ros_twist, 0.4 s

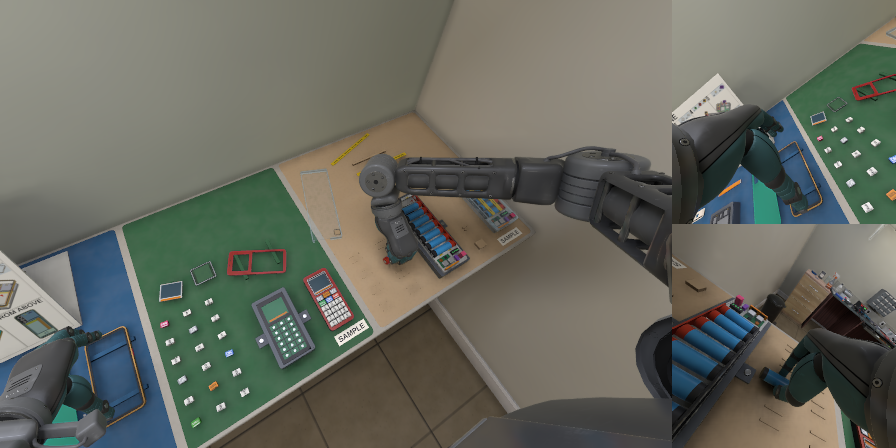R 337 -263 837, -5 0 -100, -100 0 5, 5, tips 15 31 124, 17 59 125, 7 44 67, -10 41 59. L 368 312 980, 0 1 -100, -100 0 0, 96, tips 15 12 123, 21 -106 124, 4 -106 125, -13 -107 122. Base. Camera 184 50 1499, 39 -30 -87, -51 -86 7

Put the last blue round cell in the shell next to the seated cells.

right_twist: {linear: {x: 0.005, y: -0.005, z: 0.053}, angular: {x: -0.01, y: -0.07, z: -0.61}}
right_gripper: {position: 0.000}
right_thumb: {thumb_x: 0.000, thumb_y: 0.003, thumb_z: 0.000}
right_index: {index_x: 0.000, index_y: 0.000, index_z: 0.000}
right_middle: {middle_x: 0.000, middle_y: 0.000, middle_z: -0.003}
right_ring: {ring_x: 0.000, ring_y: 0.000, ring_z: 0.000}
left_twist: {linear: {x: 0.000, y: 0.000, z: 0.000}, angular: {x: 0.00, y: 0.00, z: 0.00}}
left_gripper: {position: 0.096}
left_thumb: {thumb_x: 0.000, thumb_y: 0.000, thumb_z: 0.000}
left_index: {index_x: 0.000, index_y: 0.000, index_z: 0.000}
left_middle: {middle_x: 0.000, middle_y: 0.000, middle_z: 0.000}
left_ring: {ring_x: 0.000, ring_y: 0.000, ring_z: 0.000}
cmd_vel: {linear: {x: 0.000, y: 0.000}, angular: {z: 0.000}}
